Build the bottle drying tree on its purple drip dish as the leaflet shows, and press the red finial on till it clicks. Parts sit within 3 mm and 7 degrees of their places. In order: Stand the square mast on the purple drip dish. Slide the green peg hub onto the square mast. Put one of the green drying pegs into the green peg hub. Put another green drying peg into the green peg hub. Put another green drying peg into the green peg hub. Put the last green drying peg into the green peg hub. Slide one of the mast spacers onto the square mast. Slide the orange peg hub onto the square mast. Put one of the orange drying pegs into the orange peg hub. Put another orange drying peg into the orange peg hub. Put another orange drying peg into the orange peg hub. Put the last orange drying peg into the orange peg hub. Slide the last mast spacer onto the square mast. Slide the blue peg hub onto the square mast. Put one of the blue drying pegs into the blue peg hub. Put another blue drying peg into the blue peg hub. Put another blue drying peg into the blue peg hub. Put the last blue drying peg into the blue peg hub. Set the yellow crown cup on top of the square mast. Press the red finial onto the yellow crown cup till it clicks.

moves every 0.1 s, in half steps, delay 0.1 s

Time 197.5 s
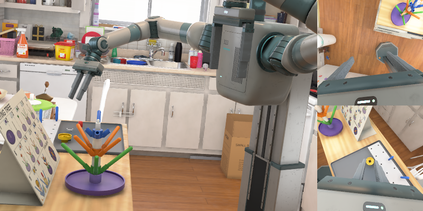C512 R421612756472582450416504554032e501535844 L552546581500600500458500591128e620512543

R447538640508532497500
R447542640508532497500
R445546638508532497500
R445548635508528497500
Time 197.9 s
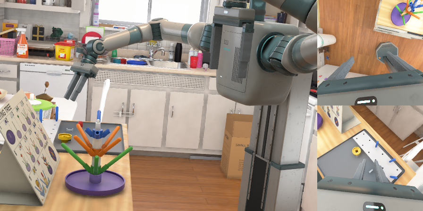C512 R412619779465585459427503568032e506537847 L552546581500600500458500591128e620512543

R445550630507522498500
R446550623506514500500
R451548611
R459542589e464500477
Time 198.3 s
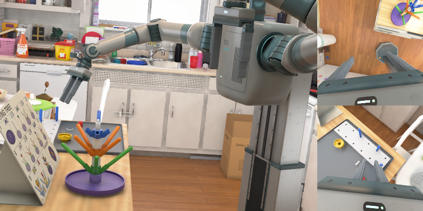C512 R401628802463586466435502576032e503539845 L552546581500600500458500591128e620512543

R470536564502502501500
R480524535
R488516516
hold
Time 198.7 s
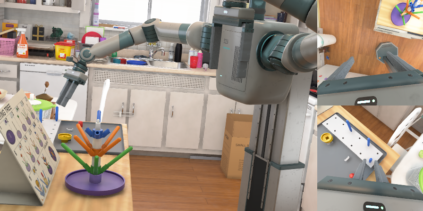C512 R397634810462586466436502577032e500539843 L552546581500600500458500591128e620512543

R500502500
hold
hold
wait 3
R503496497
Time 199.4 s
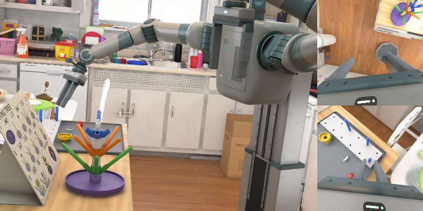C512 R396634811462586467436501577032e499539842 L552546581500600500458500591128e620512543

hold
hold
hold
R498510493
R492522488
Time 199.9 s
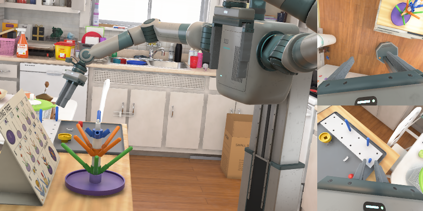C512 R396634810462586467436501577032e499539842 L552546581500600500458500591128e620512543

R486536483503500500500
R485540481
R485538484
R489530485
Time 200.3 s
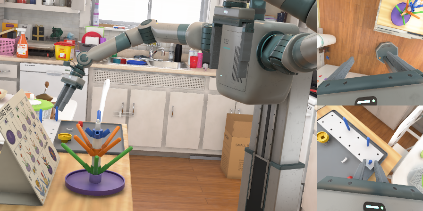C512 R394639808462587468436501577032e495541839 L552546581500600500458500591128e620512543

R494516492
hold
hold
R503498500500500500468
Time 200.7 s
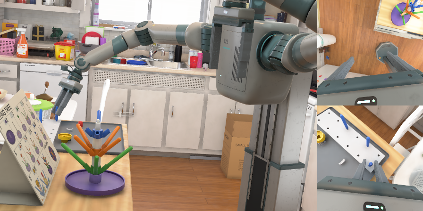C512 R393644806462587468436500577032e492542836 L552546581500600500458500591128e620512543

hold
hold
hold
hold
hold
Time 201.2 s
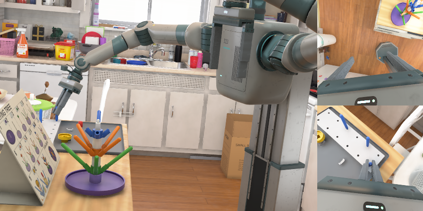C512 R392644807462587468436500577012e492542836 L552546581500600500458500591128e620512543

R504476498500500500500
R503456497
R505442488
R507442474
R513442442
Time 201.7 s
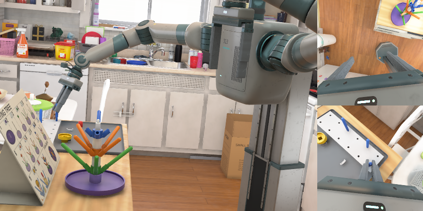C512 R393639806462587468436500577012e493541838 L552546581500600500458500591128e620512543

R520442411
R525444384500502497500
R529448369501502493500
R532450363503506487500e465472470 Le499500502
